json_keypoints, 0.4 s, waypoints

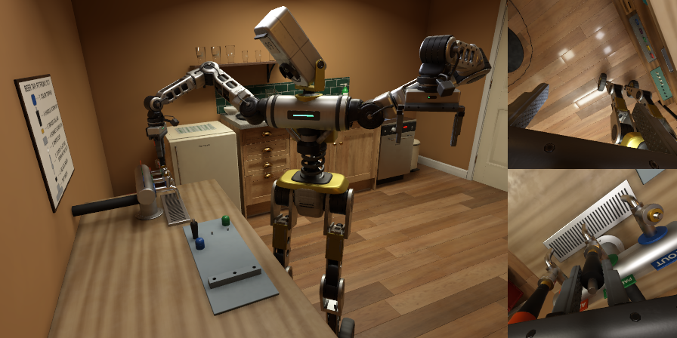R 194 -595 269, -1 0 -100, 92 40 -1, 26. L 330 374 423, 0 0 -100, 0 -100 0, 110. Base. Camera 1198 307 641, -85 -40 -34, -41 91 -5
{"right": {"points": [194.5, -594.7, 388.9, 172.7, -604.3, 269.1, 215.1, -585.8, 268.8]}, "left": {"points": [330.2, 374.2, 543.1, 330.3, 309.1, 423.1, 330.2, 439.1, 423.0]}, "base": [0.0, 0.0, 0.000]}

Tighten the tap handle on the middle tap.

{"right": {"points": [195.4, -596.0, 388.8, 187.1, -590.9, 268.8, 204.1, -601.4, 268.9]}, "left": {"points": [330.5, 373.7, 543.1, 330.6, 308.6, 423.1, 330.5, 438.6, 423.1]}}
